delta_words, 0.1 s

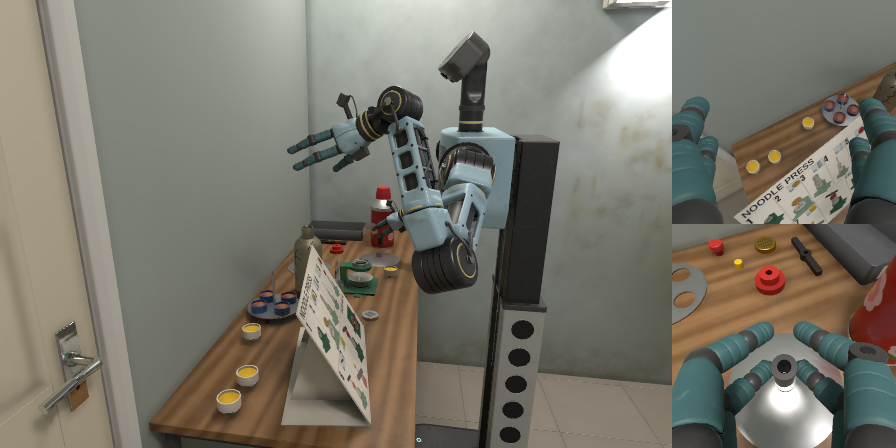R 177 561 1819, -65 60 47, 59 1 81, 14, tips 19 -15 131, 19 15 131, -19 16 131, -19 -16 131. L -42 136 976, -74 50 45, 59 16 79, 112, tips 19 66 131, 19 -66 131, -19 -66 131, -19 66 131. Base. Camera 684, 0 28 96, 100 1 0

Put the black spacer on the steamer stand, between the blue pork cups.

R right 0 close 1t500500500i500500501m500484494r500515494 L right 0 B505505500
